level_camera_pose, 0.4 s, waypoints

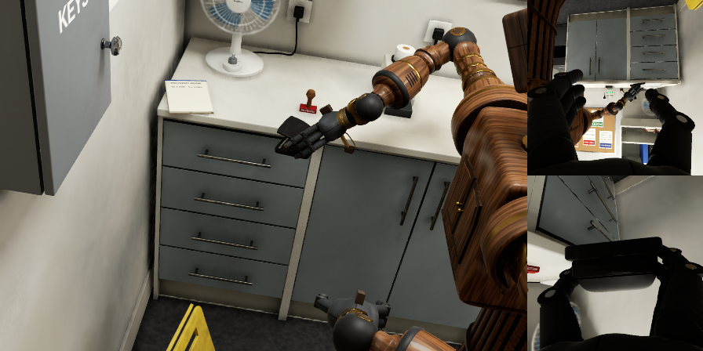R 241 1000 1549, -63 72 30, -45 -3 -89, 97, tips 0 -58 146, 23 62 147, 0 57 147, -23 84 143. L 287 930 850, 17 58 80, -97 -6 25, 92, tips 0 56 145, 23 -54 147, 0 -54 147, -23 -54 147. Camera 1949, 7 59 80, 99 -12 0
R560750637437572530455497411097t500500500i500500500m500500500r500500500 L572732463517558580403494525092t500500500i500500500m500500500r500500500

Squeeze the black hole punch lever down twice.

R559760624419557509481488403082t500534499i500465500m500466498r500505497 L573738469513540591401513509092t500500501
